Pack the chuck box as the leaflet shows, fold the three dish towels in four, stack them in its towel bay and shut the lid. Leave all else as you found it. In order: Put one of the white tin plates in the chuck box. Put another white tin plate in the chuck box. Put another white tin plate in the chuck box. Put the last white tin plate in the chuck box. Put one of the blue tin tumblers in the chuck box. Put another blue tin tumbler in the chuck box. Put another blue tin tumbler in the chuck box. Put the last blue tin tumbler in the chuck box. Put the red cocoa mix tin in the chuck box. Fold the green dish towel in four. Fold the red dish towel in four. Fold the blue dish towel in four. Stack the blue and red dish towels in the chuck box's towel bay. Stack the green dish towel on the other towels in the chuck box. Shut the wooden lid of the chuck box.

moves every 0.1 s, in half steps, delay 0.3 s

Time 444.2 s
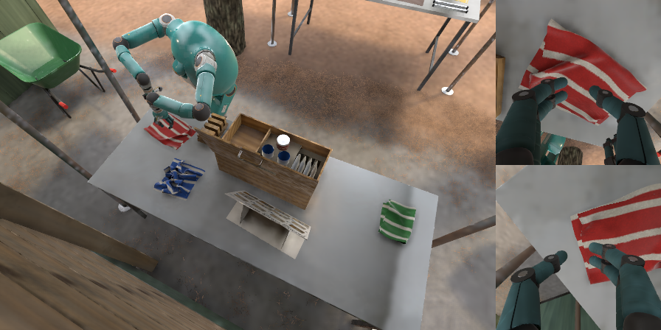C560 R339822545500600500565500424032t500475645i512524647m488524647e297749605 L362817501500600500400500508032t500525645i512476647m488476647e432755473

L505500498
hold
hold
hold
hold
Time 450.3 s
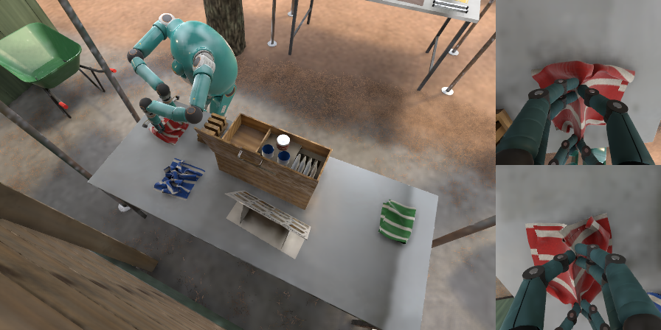C560 R369824526500600500581500442000t500488646i512502646m488502647e322753582 L350823499499600500419499559000t500507647i512493647m488492647e420761474

R469456516497492494500 L480458508497490494500e464480504
R467460516496490491500 L477460510496490491500
R463466519495490488500 L473464513495488488500
R460468520495488488500 L470468514493488487500
R460468520493488487500e455492547 L468468515492488485500e436478519
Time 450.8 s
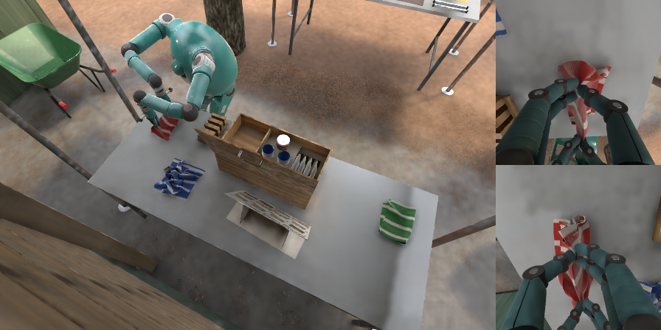C560 R363811529503600499585497448000t500488646i512502646m488502647e314747588 L346810500502600499415502553000t500507647i512493647m488492647e415756474

R463470519493490487500e459494544 L470470514493488487500e440466520
R477482513497494492500e476498528 L482480509495492493500e464474513
R493496505
hold
R503502499500500500500 L501500498500500500500
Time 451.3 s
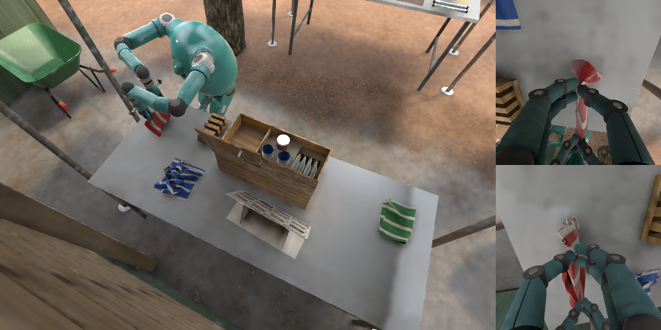C560 R353802534514599493589484457000t500488646i512502646m488502647e302745599 L339801504514599493411515543000t500507647i512493647m488492647e399750478

L498500499
R499500502
R494506503501500498500 L495506502
R487514504499500497500 L489514508499500497500e483498507
R481518506498500495500 L483518511498500495500e474490511
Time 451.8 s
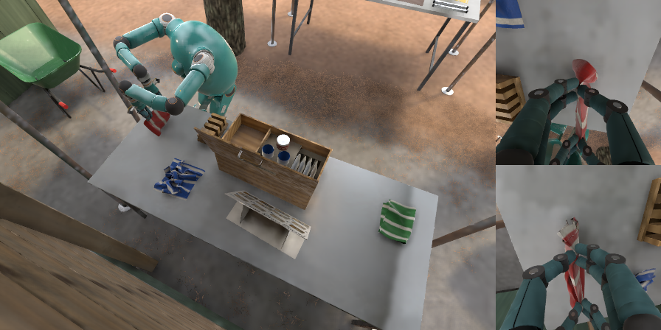C560 R352802535516599493589483458000t500488646i512502646m488502647e301745600 L338800504515599493411517542000t500507647i512493647m488492647e398750479

R477518510 L477518513e470494514
R474518511499500497500 L473518513497500496500
R471520512499500497500 L472522515
R466520514 L469522516499500497500
R464522517498500499500 L467522516
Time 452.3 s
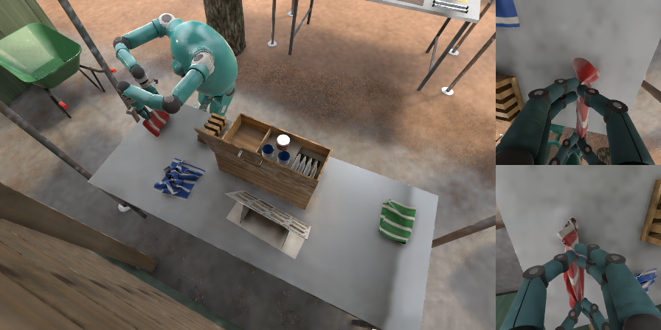C560 R348805536519598493589480459000t500488646i512502646m488502647e298748604 L335803506518598492411520542000t500507647i512493647m488492647e393749481

R463522519498500499500 L464522517498500499500
R464522517499500497500 L464522517498500499500
R465522516499500497500 L464522517
R465524516 L465524516
R467526516 L468526515498500499500
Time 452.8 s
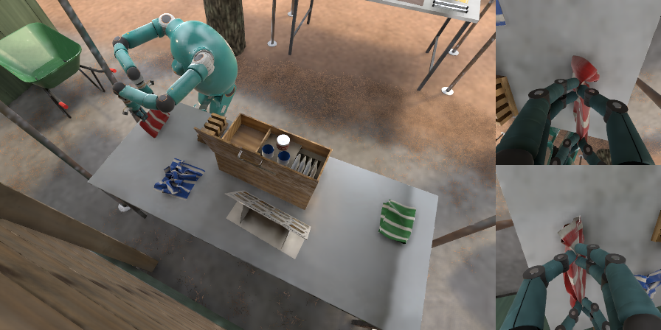C560 R340811540520598491589478459000t500489645i512502646m488502647e293753612 L326809510520597491412522541000t500507647i512493647m488492647e383752487

R468528515 L469528516
R470528514 L470530514
R470530514 L471530512
R472530515498500499500 L473530513
R472530515e493510521 L475530514
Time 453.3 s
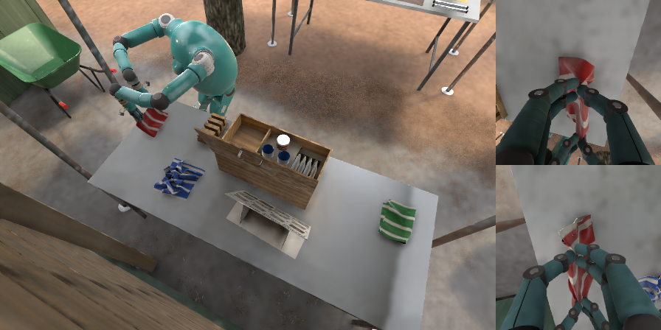C560 R331817544522597491588477459000t500489645i512502646m488502647e290757619 L317816515522597490412524541000t500507647i512493647m488492647e374756494

R473530513e493506517 L475530514
R474530511 L473530513
R473532513 L473532513
R471528512 L473528513500500500500
R473530513 L473530513
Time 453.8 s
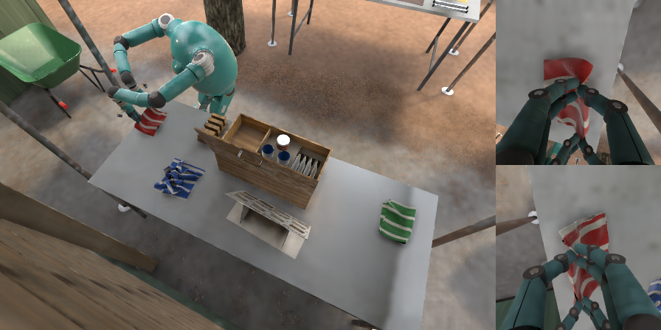C560 R323825548522597490588476459000t500489645i512502646m488502647e288760625 L309824518522597490412524541000t500506647i512493647m488492647e368760501

R475530514 L474530511
R481522510 L482522509
hold
hold
hold
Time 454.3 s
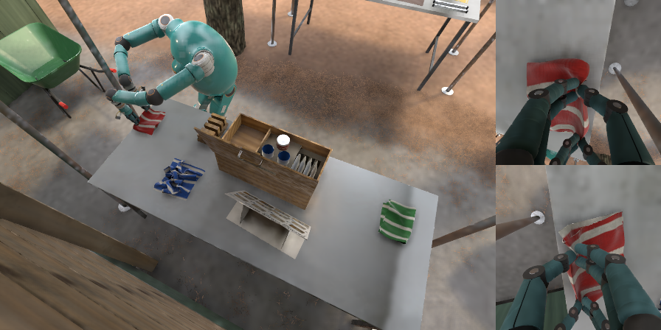C560 R316834551522597490588476459000t500489645i512502646m488502647e287764629 L302832522522597490412524541000t500506647i512493647m488492647e361764510

hold
hold
hold
R501498498
hold
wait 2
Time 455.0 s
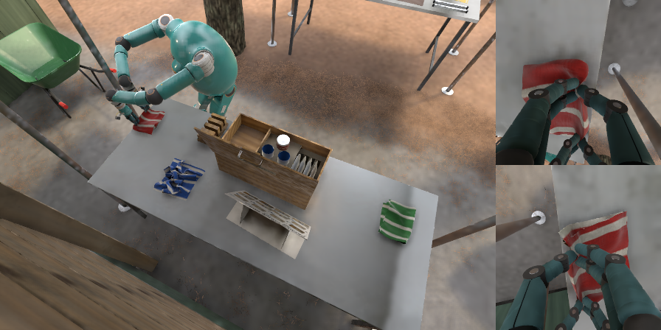C560 R315835552522597490588476459000t500489645i512502646m488502647e287765630 L301833522522597490412524541000t500506647i512493647m488492647e361765512

Rt500512494i500493496m500491495 Lt500486492i500510495m500510495
Rt500500497i500506499m500506498 Lt500501497i500498498m500498498
Rt500489500i500518501m500519500 Lt500515499i500486499m500487500
Rt500486501i500521501m500521500 Lt500519500i500483500m500484501
Rt500486501i500518501m500519500 Lt500518501i500484501m500484501
Rt500493500i500509500m500510500 Lt500509500i500492500m500492500
Rt500498500i500503500m500504500 Lt500502500i500497500
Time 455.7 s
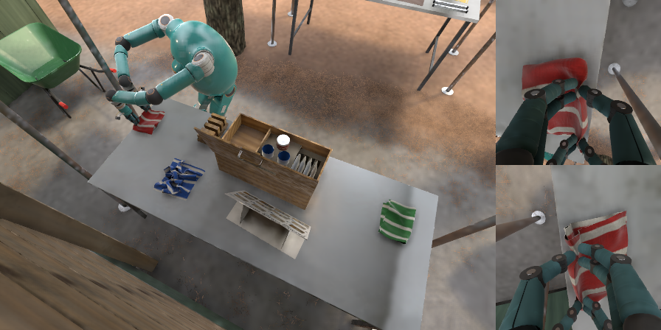C560 R315835552522597490588476459010t500484644i512511646m488511646e287765630 L301833522522597490412524541008t500513645i512488646m488487646e361765512

hold
hold
R500498500
R503492499502500501500 L501492498501500503500
R503486499503500504500 L503482499503500504500
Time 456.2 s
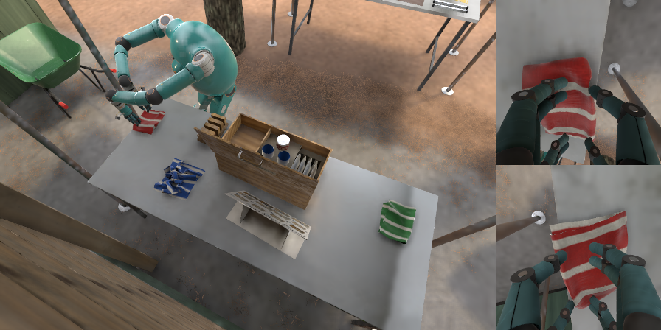C560 R315835552522597490588476459032t500475645i512524646m488524646e287765630 L301833522522597490412524541032t500525646i512476646m488476647e361765512

R503480499502500505500 L503476499503500506500
R503476499503500506500 L503472499503500506500
R506470497504500509500 L508468493504500509500
R515466492504500509500 L520466488504500509500
R526466489506500510500 L533466481506500510500
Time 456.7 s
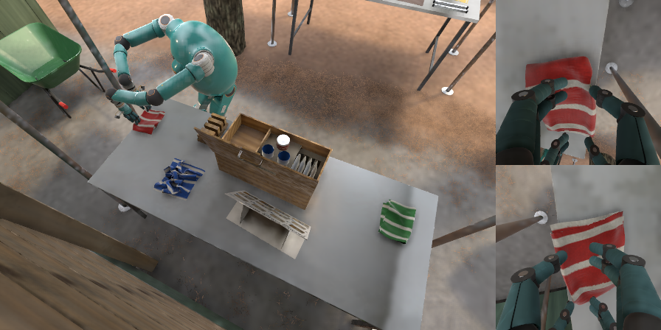C560 R315831552519598491589479459032t500475645i512524646m488524646e287763629 L302829522518598491411520542032t500525646i512476646m488476647e362763509

R536466487505500512500 L537466476505500512500
R541466485505500512500 L540468476505500512500
R542464484505500512500 L542468477506500510500
R542466484507500513500 L542466475506500510500
R542466484507500513500e525466452 L541466474506500510500
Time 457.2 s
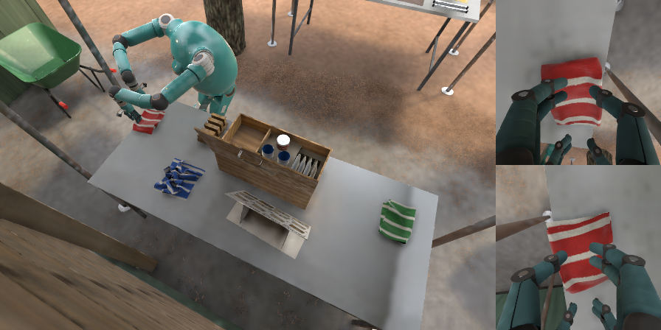C560 R321822549509599496590490458032t500475645i512524646m488524646e288756622 L308820518508600495410509542032t500525646i512476646m488476647e372759496

R531476489e518474466 L529478483505500507500
R512490495501500503500 L513490493
hold
hold
hold
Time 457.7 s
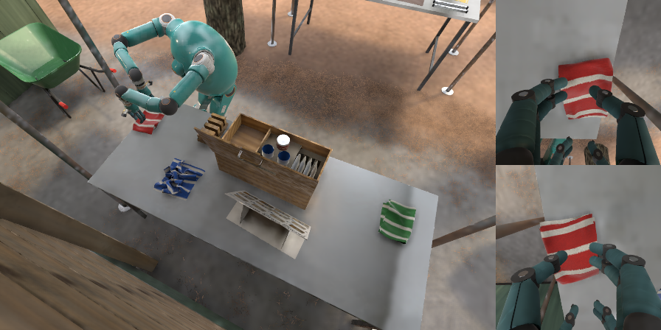C560 R331814546500600501591500458032t500475645i512524646m488524646e294749611 L318813512499600500410499543032t500525646i512476646m488476647e387756484

B500501504
B501503513
B503505525
B504507537
R501500498 B505509548
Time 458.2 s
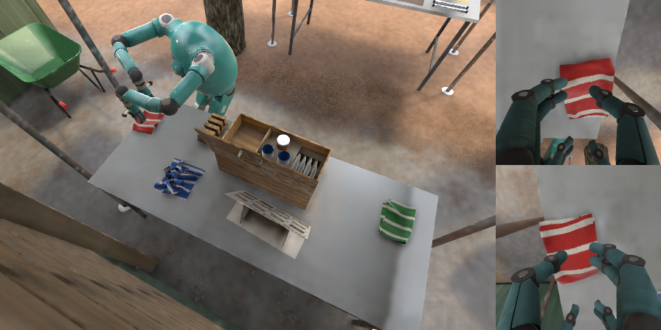C560 R331814545500600500591500459032t500475645i512524646m488524646e294749610 L319813512500600500409500542032t500525646i512476646m488476647e388756484

B506511557
B506513564
B506514571
B507514575
B507515577
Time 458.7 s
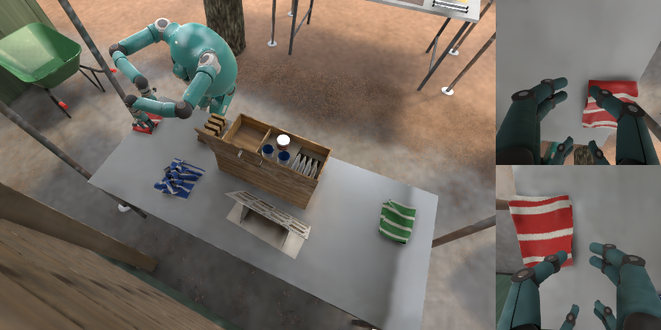C560 R344814527500600500597500475032t500475645i512524646m488524646e296749588 L338813492500600500403500526032t500525646i512476646m488476647e408756477

L499500501 B507515577
B507515575
B507514572
B507513567
B506512560
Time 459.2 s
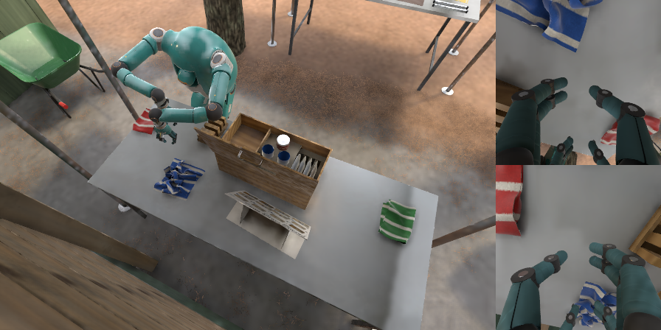C560 R373814503500600500600500503032t500475645i512524646m488524646e309749548 L377813468500600500400500498032t500525646i512476646m488476647e448756473

B505510552
B504508541
B503506531
B502503518
B501501507
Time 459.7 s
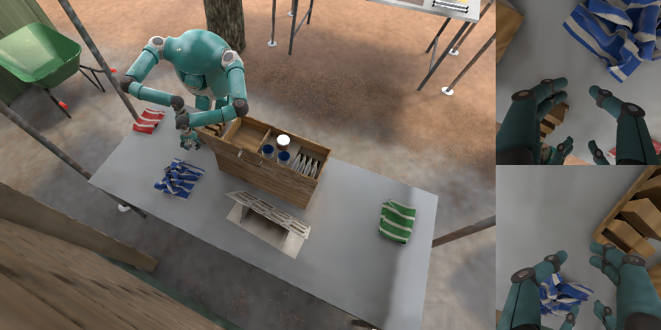C560 R400814490500600500597500526032t500475645i512524646m488524646e329749519 L412813457499600500403499475032t500525646i512476646m488476647e481756479

hold
hold
hold
hold
R480508482500486500500t500503500i500497500m500497500 L495508487500486500500t500496500i500504500m500504500
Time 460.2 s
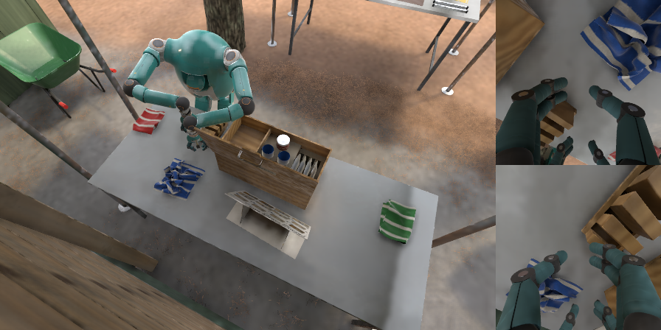C560 R406814489500600500595500530032t500475645i512524646m488524646e335749512 L419813456500600500404500471032t500525646i512476646m488476647e490756481

R461516463500474500500t500504499i500497499 L488516474500474500500t500495499i500503500m500503500
R450520457500468500500t500503500i500497500 L487520471500468500500t500497500
R452518456500468500500t500505499i500496499m500497499 L487518471500468500500t500495498i500503499m500503499
R452516456500468500500t500500501i500499500m500499500 L487518471500468500500t500491497i500507498m500507498
R454518457500468500500 L487520471500468500500t500501500i500501500m500501500
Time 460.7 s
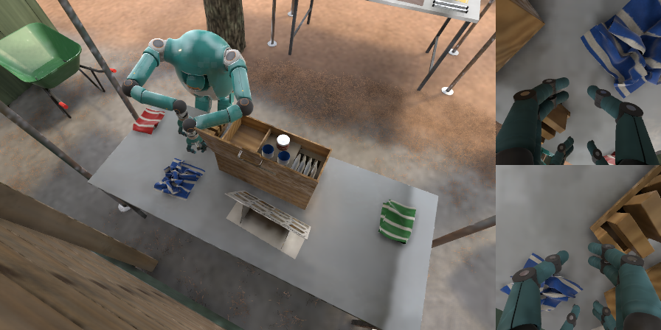C560 R401817484500600500591500542027t500477645i512522646m488522646e333750513 L417815452500600500409500459026t500521645i512479646m488478646e487757481

R456520455498468501500i500501501 L489520470500468500500t500503501
R457522454498468501500t500499500 L490522472500468500500
R461526451500468500500 L490524474500470500500
R466528449501468502500 L494528472500470500500
R472532446499468503500 L496532472500468500500
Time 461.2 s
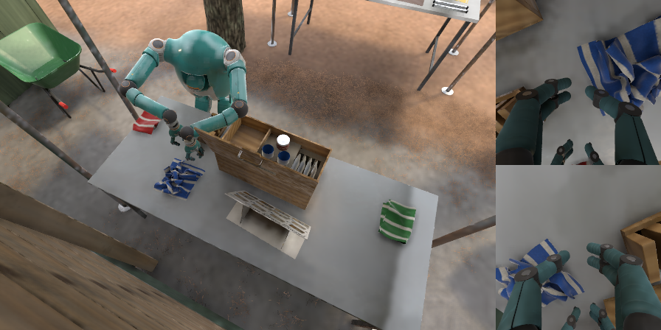C560 R388822472500600500574500567025t500478646i512521646m488521646e328753515 L414820444500600500425500434021t500520645i512481646m488481646e481760480

R476534445498468501500 L497534474499468498500
R477536444498470501500e533516490 L499536475499468498500
R479532450498472501500e534514489 L498536477500470500500
R488520468498482501500 L500524487498482501500
R496508489 L500508496498494501500
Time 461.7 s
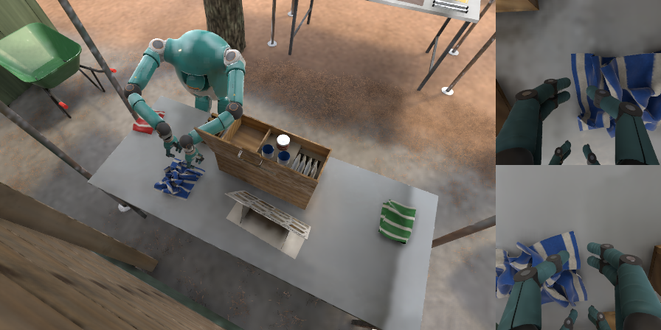C560 R380830457500600500551499586026t500478646i512521647m488521646e331758514 L413828437500600501448501415023t500521645i512481646m488480646e473764481

hold
hold
hold
Le499486496
Le498472494
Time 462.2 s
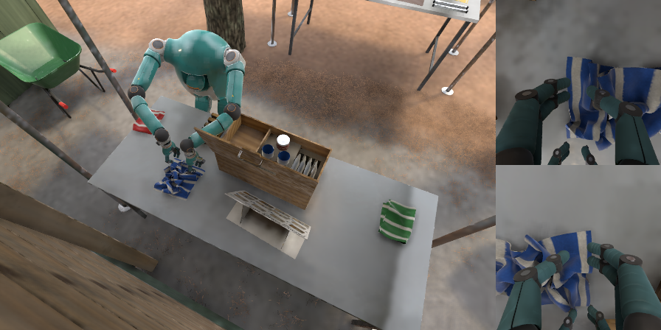C560 R378834452500600500542500591026t500478646i512521647m488521646e337760512 L413832434500600500458500409023t500521645i512481646m488480646e471766481

L498498501e496466495
Le494468496
Le494468496
hold
Le497488499
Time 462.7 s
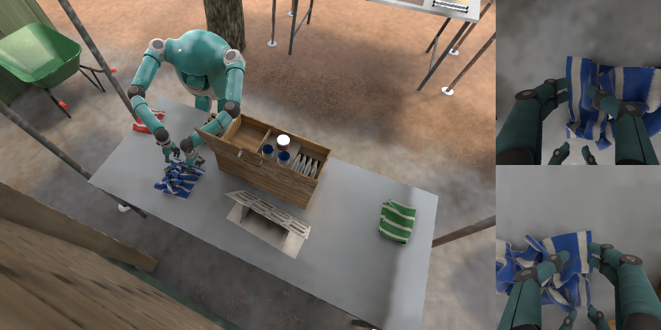C560 R378834452500600500542500591026t500478646i512521647m488521646e336760512 L412832434500600500458500409023t500521645i512481646m488480646e470761480

hold
hold
hold
R497508492t500495500i500505500m500505500 L503510497t500499500
R493514488502500499500 L508518493t500494498i500504499m500504499
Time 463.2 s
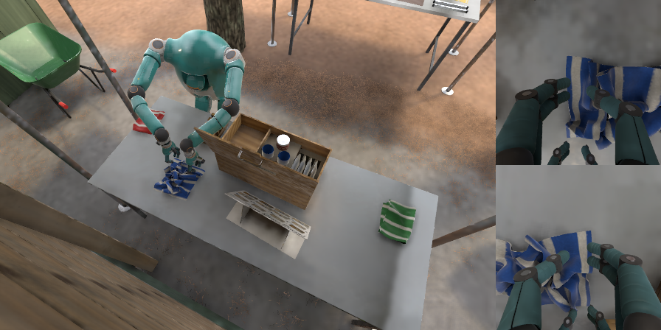C560 R378834452500600500542501591026t500478646i512521647m488521646e336760512 L412832434500600500458500409023t500521645i512481646m488480646e469756480

R493518486 L509520490t500498500i500502500m500501500
R494518485 L507518491502502499500t500493498i500506499m500506499
R495518487 L506518493t500500501i500501500m500501500
R497516491 L505516496t500502501i500499501m500500501
R498512494 L503512497
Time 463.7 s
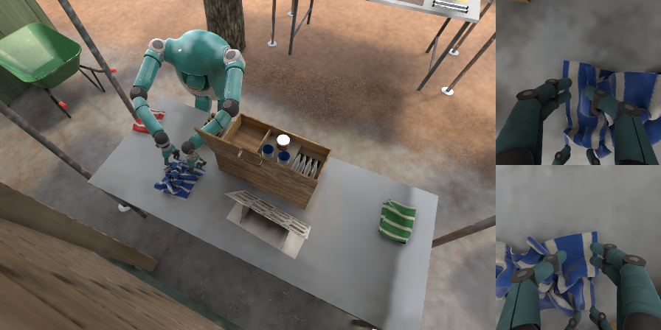C560 R377837449500600501542499591035t500473646i512525647m488525646e339762512 L414836433500600500458500409018t500517644i512483646m488482646e469758480

R499510498 L500512500
R500510500 L500510500i500499500
R500512500 L500510500
R500510500 L500508500
R500510500 L500510500
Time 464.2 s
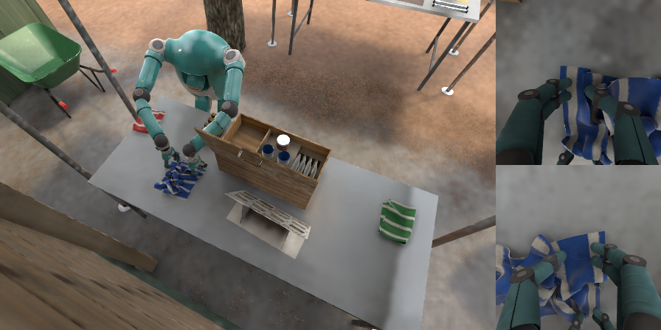C560 R376841447500600500542500591036t500473646i512526647m488526646e342764512 L415840432500600501457501410019t500518645i512483647m488482647e467761480

hold
Lt500502501
Lm500499500
hold
Rm500501501 Li500499501
R499504498 L500508500
Lt500503501
Ri500501500
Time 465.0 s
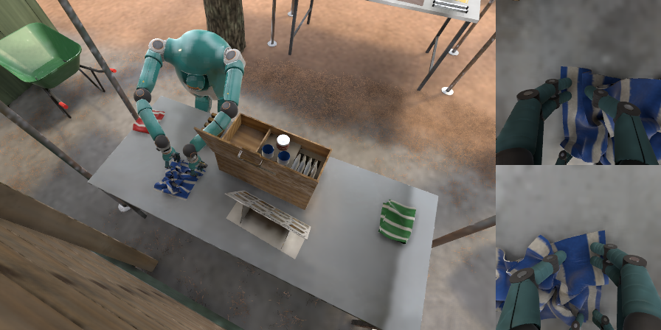C560 R376842448500600500542500591035t500473646i512526646m488525646e343765512 L415840432500600500457500410018t500518645i512482646m488482646e467762481

hold
Rm500502500 Lm500499501
hold
Rt500504500i500497500m500496500 Lt500498501i500503500m500503500
Rt500505500i500496500 Lt500496500i500505500m500505500
Rt500505500 L500508500
Rt500505500i500496500m500496500 Lt500495500i500505500m500505500
Rt500505500i500496500m500496500 Lt500496500i500504500m500505500
Rt500505500i500496500m500496500 Lt500496500i500504500m500505500
Rt500505500i500496500m500496500 Lt500496500i500505500m500505500
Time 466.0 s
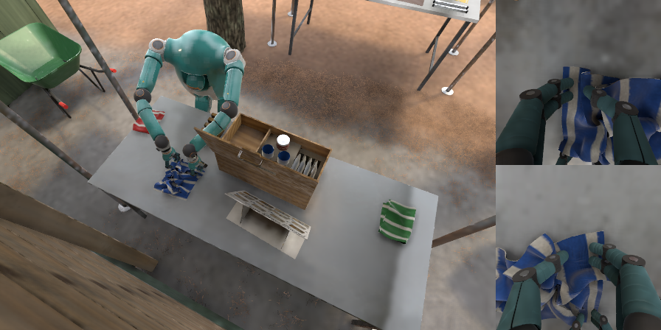C560 R376842447500600500542499591029t500477646i512523646m488523646e343766512 L414840432500600500457500410012t500516645i512486646m488486646e467762481

Rt500505500i500496500m500496500 Lt500496500m500505500
Rt500505500i500496500m500496500 Lt500496500i500505500m500505500
Rt500505500i500496500m500496500 Lt500496500i500505500m500505500
Rt500505500i500496500m500496500 Lt500496500i500505500m500505500
Rt500505500m500496500 L503508501t500501500i500506500m500506500
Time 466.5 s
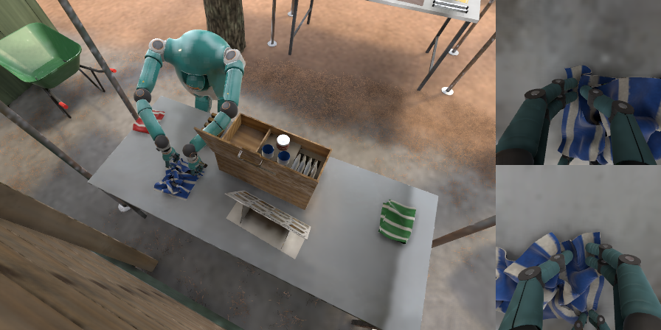C560 R376842447500600500542500591016t500484645i512518646m488517646e343766512 L414840432500600500457500410002t500511645i512491647m488492647e467762481

Rt500505500i500496500m500496500 Li500506499m500502499
Rt500505500m500496500 Lt500495498i500504498m500505498
Rt500505500i500496500m500496500 Lt500488495i500507496m500508496
Rt500505500i500496500m500496500 Lt500482492i500511494m500513494
Rt500505500i500496500m500496500 Lt500483492i500511494m500513493
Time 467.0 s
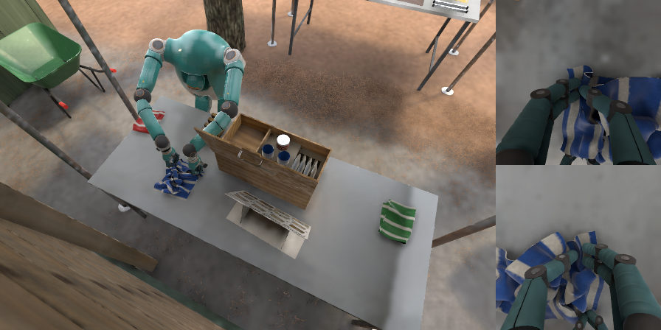C560 R376842447500600500542500591004t500491645i512513646m488512646e343766512 L415840432500600500457500410000t500511646i512496647m488495648e467761481

Rt500501500i500495500m500495500
Rt500500499m500494500 Lm500510495
Ri500494499m500494499
Ri500493499m500493499
Rm500493499
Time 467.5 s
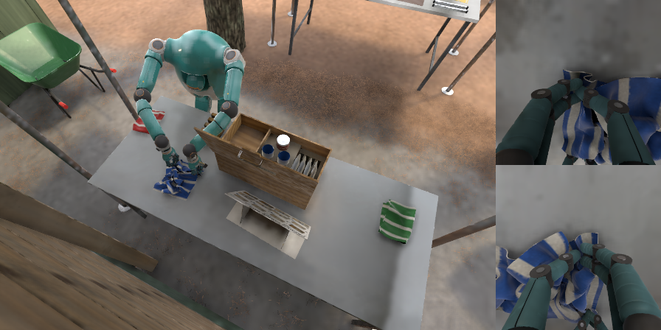C560 R376842447500600500542500591000t500494647i512510647m488509647e343765512 L414840432500600500457500410000t500504644i512498646m488500645e467762481

Ri500494499m500496499
Rt500505498i500497499
Rt500512495i500492496m500492496
Rt500518491i500488494m500487494
Rt500519490i500486493m500486493
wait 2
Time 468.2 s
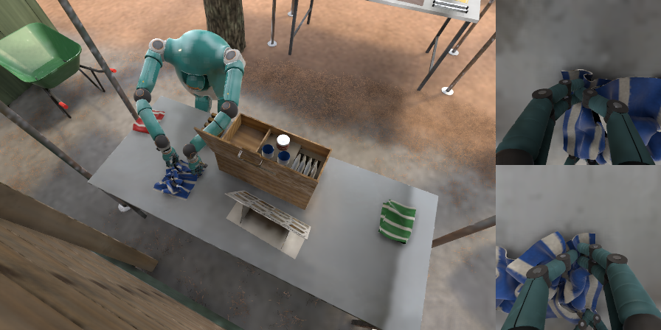C560 R376842447500600500542500591000t500491646i512506647m488505647e343765512 L415840432500600501457500410000t500502643i512500644m488501645e467762481

R498496501 L500498500
R498488501 L500490500
R498480501 L500484500
R497476503 L498480501
R490476508 L494478502
R481474513 L493478505
R473474520 L486476509
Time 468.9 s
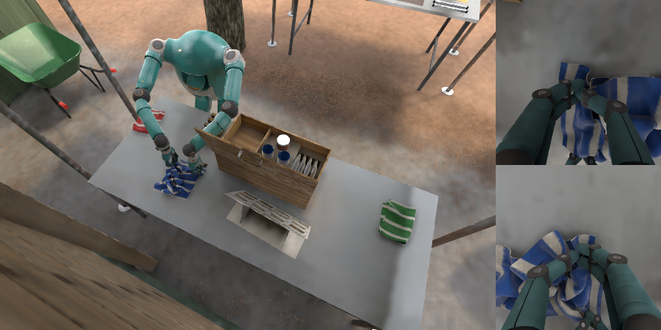C560 R376840447500600500542500591000t500493646i512505647m488504647e342764512 L415839432500600501457501410000t500501643i512500644m488501645e468760480

R468476524 L480474514
R467478525e450478514 L475472518
R467478525e454476515 L475474520
R467476525 L476474517
R470476524 L476474515
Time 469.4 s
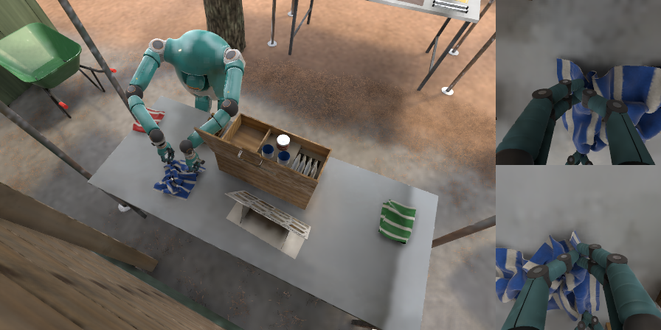C560 R370833452500600500542500591000t500493646i512505647m488504647e331760514 L412832434500600500457500410000t500501642i512500644m488502644e468757480

R482488515 L485486512
R493496505
hold
hold
hold
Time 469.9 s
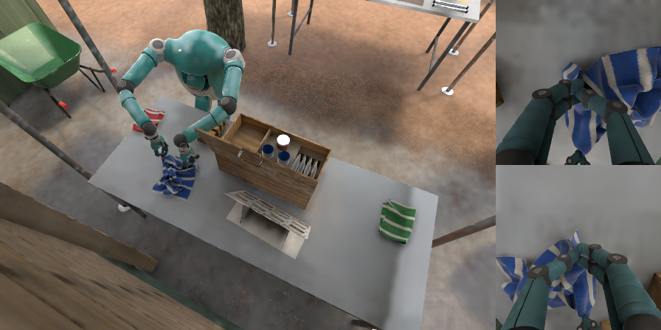C560 R362827457500600500542500591000t500493646i512505647m488504647e321755518 L406826438500600500457501410000t500501642i512500644m488502644e466753480

hold
R500502500
hold
hold
hold
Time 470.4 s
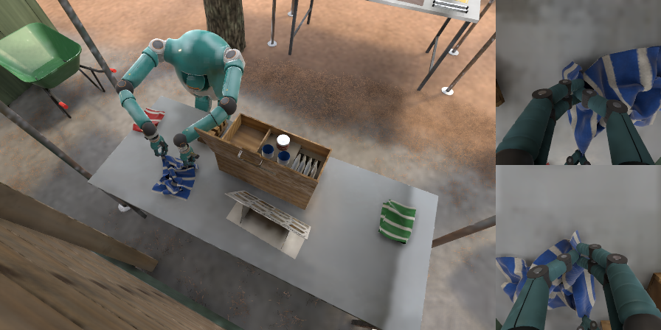C560 R362827458500600500542500591000t500493646i512505647m488504647e321755518 L406825438500600501457501410000t500501642i512500644m488502644e466753480

R490472502496498501500 L500474504494498502500
R480446503492496503500 L496446508491494503500
R474430505491494503500 L495432510489494504500
R477434506491494503500 L496438512489494504500
R479434506491496503500 L497438510489494506500
R479436506491496503500 L497438510491494505500
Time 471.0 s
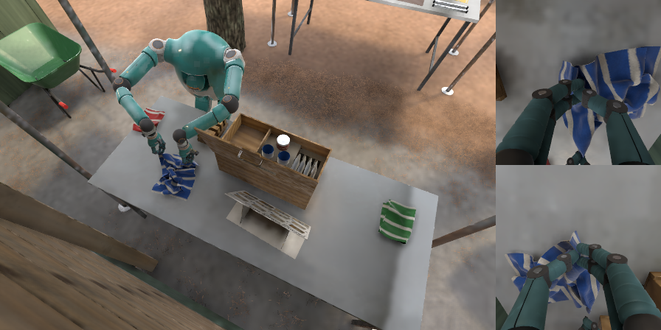C560 R359820458499600497540504591000t500493646i512505647m488504647e318752519 L405818439499600496460496409000t500501642i512500644m488502644e469749479

R476436505491494503500e477458519 L497436510491494503500t500493496i500506497m500504497
R476434505491494505500 L495436510489494504500
R479432506491496505500 L497436510489496504500m500505497
R481434505491496503500 L499438509489496504500t500493497m500505498
R484432504489496504500 L498436507489496504500t500500499i500501500m500499500e512458508
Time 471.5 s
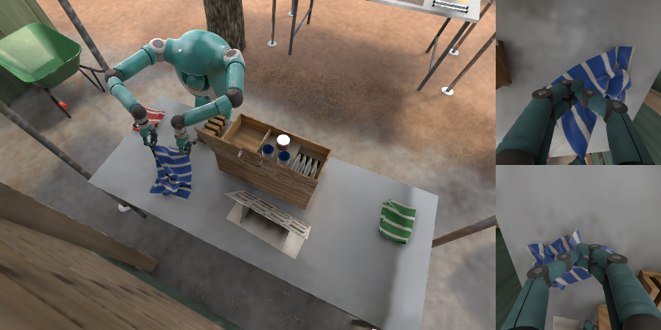C560 R353802459496599487535514593000t500493646i512505647m488504647e310742525 L404801442495599485465484408000t500501642i512500644m488502644e475739480

R487432505489496504500 L498436505489496504500t500504502i500497502m500496502
R492430503487496505500 L500436504487498505500t500505501i500497501
R496432501486496503500 L501438504486498503500m500496501
R496432501484498504500 L501438504486496503500m500496501
R496430501485498506500e494464519 L500436504487498505500t500504501
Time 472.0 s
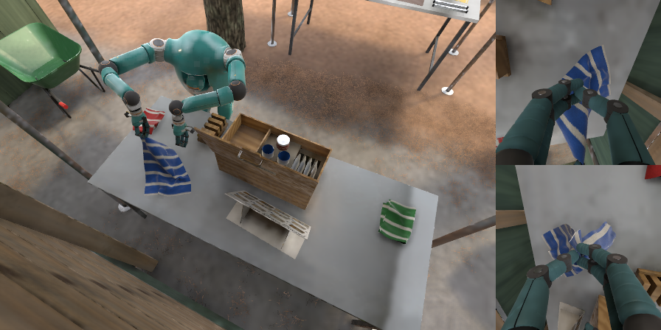C560 R348784460492597477531525592000t500493646i512505647m488504647e305733530 L404784444491596474470473409000t500502643i512499646m488500645e480729482

R497430503485498506500 L500436504487498505500i500497501m500495502
R501430502485496506500 L500436504486496503500t500505501
R498434501487496505500 L500440504486496503500
R496430501486498503500 L499436503487498505500
R497430503484498504500 L501436502487498505500m500494502
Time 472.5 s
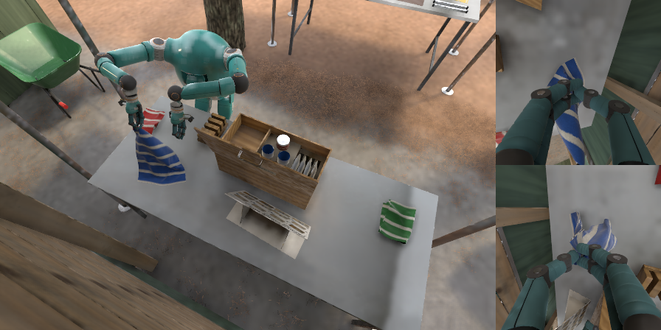C560 R348765460489592463527539588000t500493646i512505647m488504647e304724535 L404766445489591461473460413000t500503642i512499645m488500644e483720485

R499432503485496506500 L501438504486498503500t500505502i500496502
R498432501485496506500 L500438504486498503500
R496432501484498504500e503472514 L499436503487496505500t500506502m500493503
R497430503484498504500e502472516 L499438503487496505500i500496502
R499436503487498505500e503476514 L500442504486498503500
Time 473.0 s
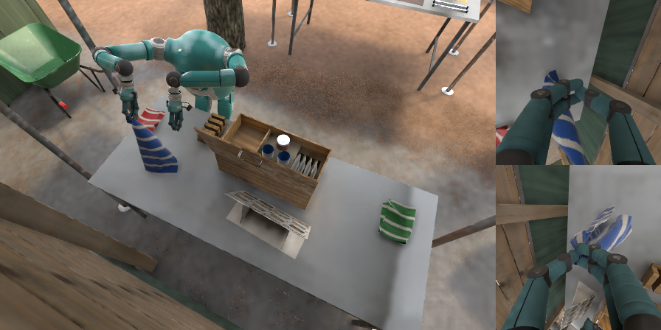C560 R347746460487586450522552583000t500493646i512505647m488504647e303718539 L404749445486585449477448418000t500503641i512499645m488500644e484713488

R498458501491498503500 L500462504t500505501e503476514
L500488500496500501500t500498499i500501499m500501499e500488506
Lt500491496i500507496m500507496
Lt500486494i500511494m500512494
Lt500488495
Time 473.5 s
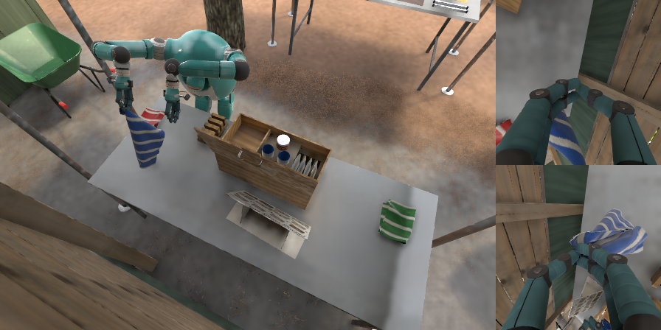C560 R346731460485579440519561577000t500493646i512505647m488504647e304711542 L404735446485579441480439423000t500509643i512495647m488494647e484706491

Lt500506503i500496502m500496502
L501500502
R503500501 L501500502t500506503m500496502
Lm500499501
Lt500500501i500500501
